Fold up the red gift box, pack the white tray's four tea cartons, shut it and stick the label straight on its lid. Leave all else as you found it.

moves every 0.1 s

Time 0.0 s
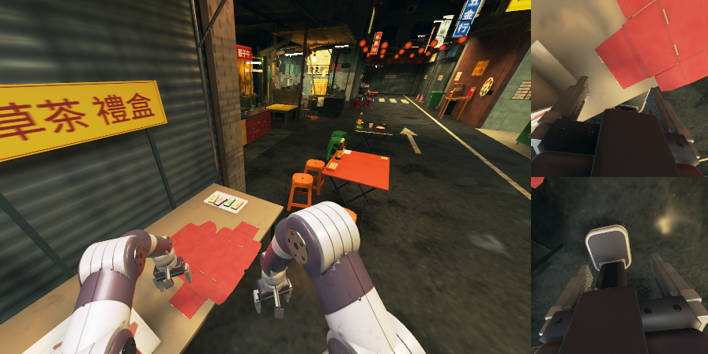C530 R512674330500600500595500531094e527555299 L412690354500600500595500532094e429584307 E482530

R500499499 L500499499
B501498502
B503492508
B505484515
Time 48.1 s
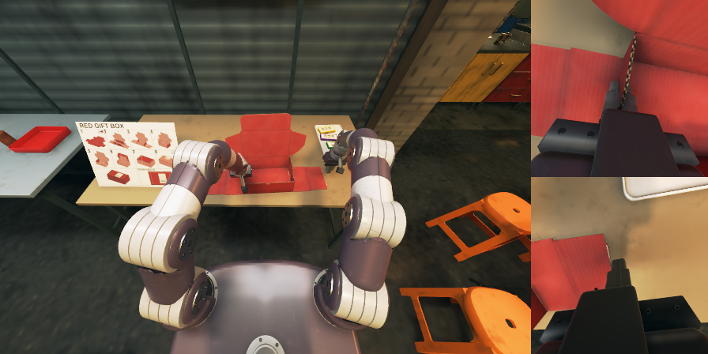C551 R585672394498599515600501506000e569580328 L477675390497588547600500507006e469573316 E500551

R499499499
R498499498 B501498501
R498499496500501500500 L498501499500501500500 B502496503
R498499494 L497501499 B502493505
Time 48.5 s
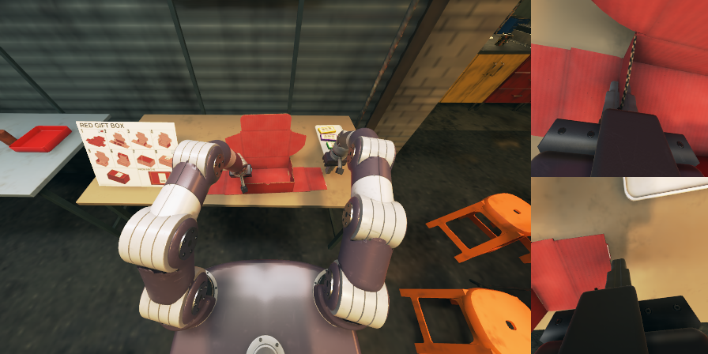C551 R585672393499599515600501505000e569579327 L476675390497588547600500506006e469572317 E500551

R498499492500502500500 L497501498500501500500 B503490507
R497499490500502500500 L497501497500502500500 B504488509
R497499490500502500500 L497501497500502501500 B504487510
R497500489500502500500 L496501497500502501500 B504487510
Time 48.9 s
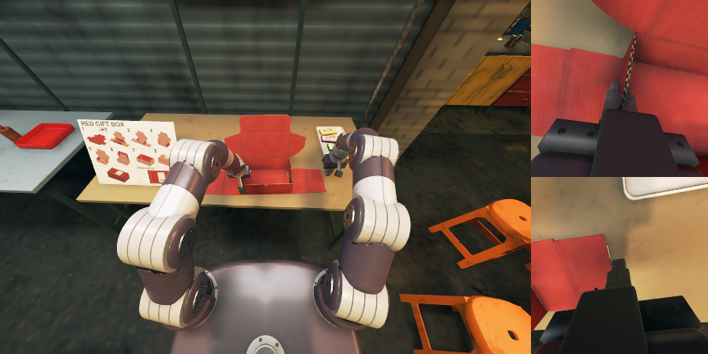C551 R583672389499599515600500502000e568576325 L475675389499588547600500503006e468572316 E500551

R497499490 L496501497 B504488509
R497498492500501500500 L496501498501501500500 B504489508
R497499493 L497501498 B503492506
R498499496500501500500 L497501499 B502495504
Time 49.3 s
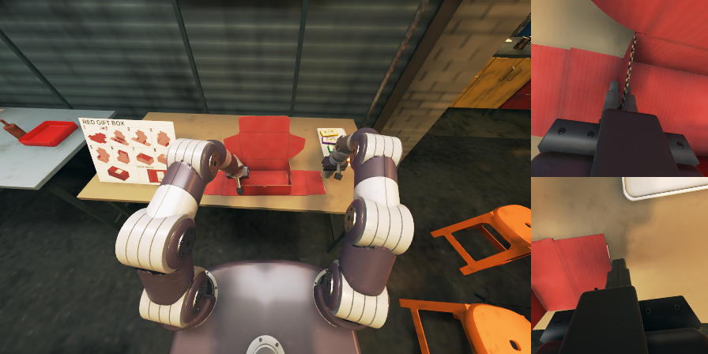C551 R582672387499599515600501501000e567574324 L474675388500588548600500501006e467571316 E500551

R498499497 L497501500500500500500
hold
hold
hold
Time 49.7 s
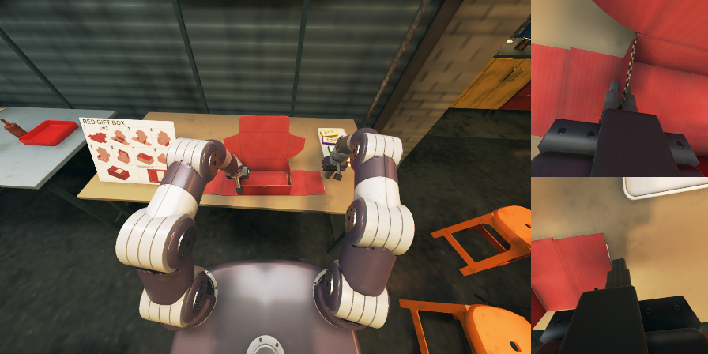C551 R582672386499599515600501500000e568573323 L474675389500588548600500501006e467571316 E500551

hold
R501505497500501500500 L499500500500500497500
R502511495 L498500500501500495500
R500511496500501499500
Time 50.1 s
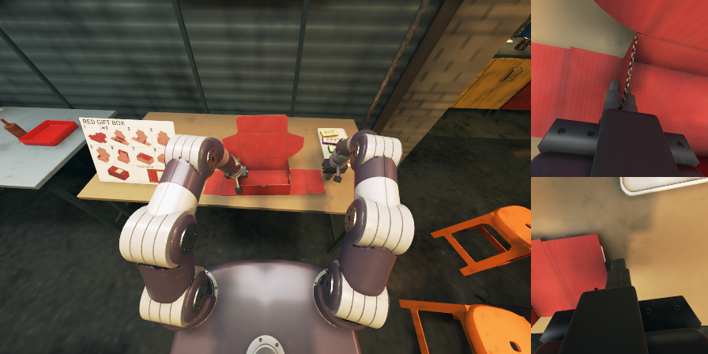C551 R583675385500599515600501499000e568574323 L473675388503588548600496501006e466569318 E500551

R497507498
R492503499
R489500499500500501500
R491497499500500506500
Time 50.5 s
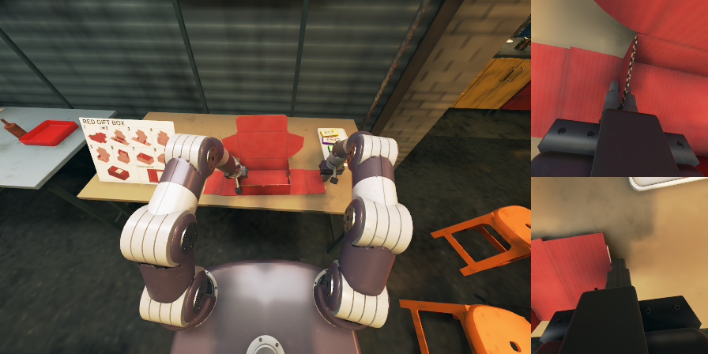C551 R580677385499599515600501499000e567575324 L473675388503588548600496501006e466569318 E500551

R494495499500500511500
R494492500500500514500 L500500500501501501500
R492487500501500515500 L500501500501501502500
R488480501502500516500 L501501500501500502500
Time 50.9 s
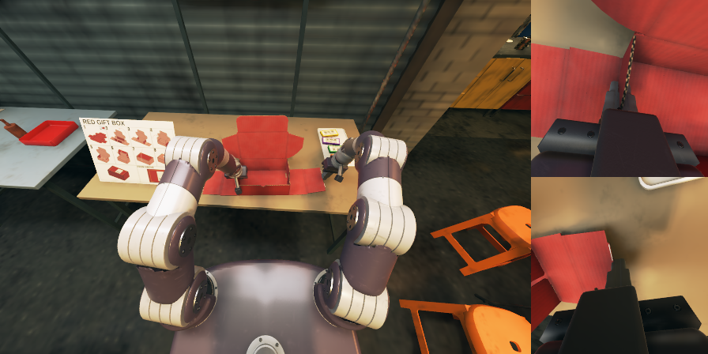C551 R577672385478596516597522499000e571575323 L473675389501588548600499501006e466570317 E500551

R484473502503501517500 L501502500501500502500
R478467503505502518500
R474464503506503517500
R471465504505504516500
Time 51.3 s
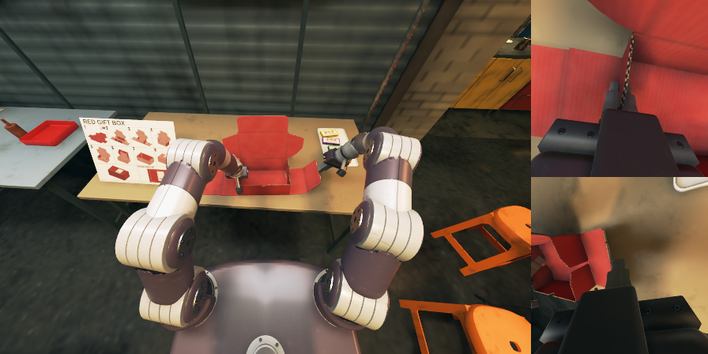C551 R568658387456587524589546499000e573570320 L473675389499588547600500501006e467571317 E500551

R470469504504503514516
R471477504503502511500
R472485503503501507529
R469491504503502504500
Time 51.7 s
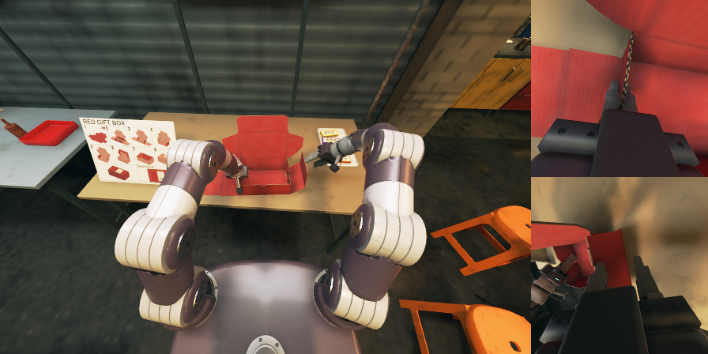C551 R556649389445579529582557499044e570566317 L473675389499588547600501502006e467571316 E500551

R464496503503502502528
R464502502503502500500
R466507501502501500515
R469512499
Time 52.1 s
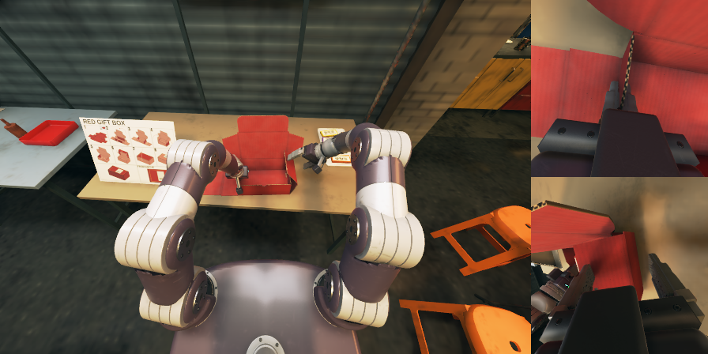C551 R540651390445577533581558499088e563565316 L473675389499588548600500502006e467571316 E500551

R471515499500500499492
R474517499500500494500
R477517499500500488492
R485513498500500483500
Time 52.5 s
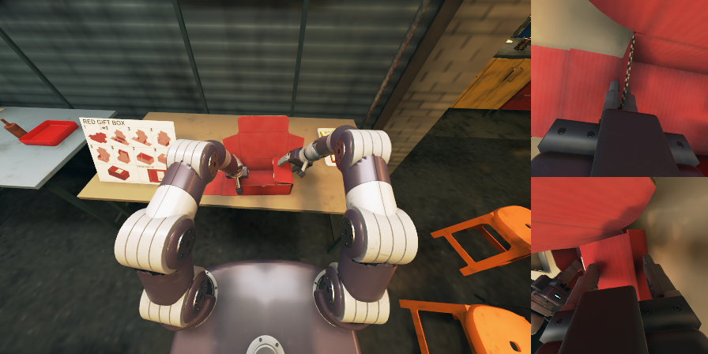C551 R530659390455583533588548499072e555566318 L473675389499588548600500501006e467571316 E500551

R493509498500500478494
R499507499500500476500
R501508499500500476493
R503512499500500477500
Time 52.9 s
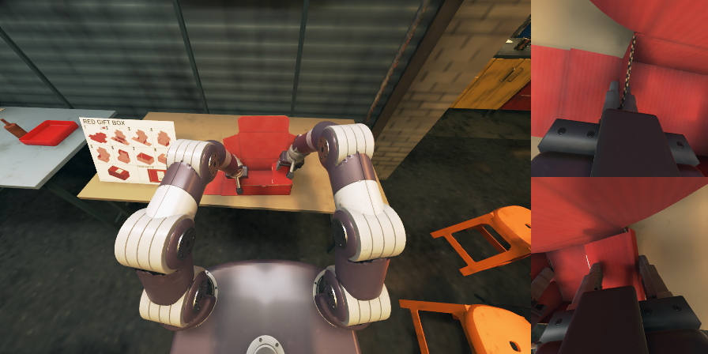C551 R529662390485593533599516499059e545563318 L473675389499588548600500501006e467571316 E500551

R504515500500500479493
R506518500500500487500
R507520500500500495489
R508519499
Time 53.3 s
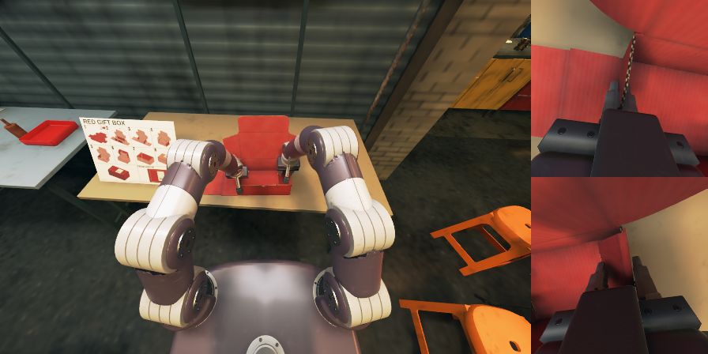C551 R531669390500595533600501499041e540567321 L473675389499588548600500501006e467571316 E500551

R506517499
R504509500
hold
hold
